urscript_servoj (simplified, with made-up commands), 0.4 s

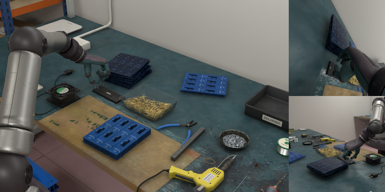R joints -39 52 1 61 -51 61 65, 641 303 28, 1 -36 -93, 99 -14 6, 4, tips 18 33 107, 18 61 107, 6 43 74, -10 40 66, -22 39 59. Torso joints 474. Base. Camera -263 -746 821, 63 57 -53, 67 -74 -1
servoj([-0.6722, 0.9017, 0.0210, 1.0667, -0.8879, 1.0656, 1.1261])
rq_move(245)
set_thumb([0.018, 0.033, 0.107])
set_index([0.018, 0.061, 0.107])
set_middle([0.006, 0.043, 0.074])
set_ring([-0.010, 0.040, 0.066])
set_little([-0.022, 0.039, 0.059])
set_torso([0.474])
set_base([0.000, 0.000, 0.0000])

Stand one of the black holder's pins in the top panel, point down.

servoj([-0.6742, 0.9134, 0.0143, 1.0800, -0.8942, 1.0385, 1.1494])
set_thumb([0.018, 0.033, 0.106])
set_little([-0.021, 0.039, 0.060])
